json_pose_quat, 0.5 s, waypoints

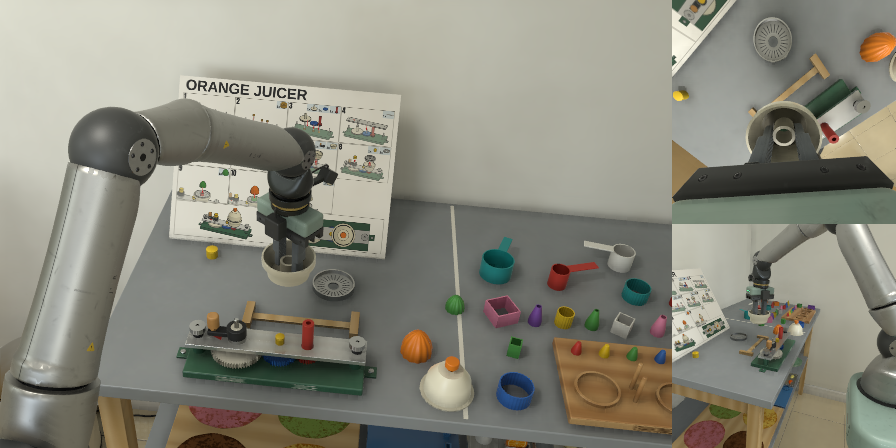R 542 -224 159, 1 0 -100, -57 -82 0, 29. Base. Camera -473 -351 990, 81 4 -59, 9 -99 5
{"arm": {"position": [0.542, -0.224, 0.159], "rotation": [0.001, -0.954, 0.300, -0.004], "gripper": 0.029}, "base": [0.000, 0.000, 0.000]}

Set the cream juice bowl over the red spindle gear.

{"arm": {"position": [0.450, -0.271, 0.149], "rotation": [0.000, -0.954, 0.300, -0.002], "gripper": 0.023}}
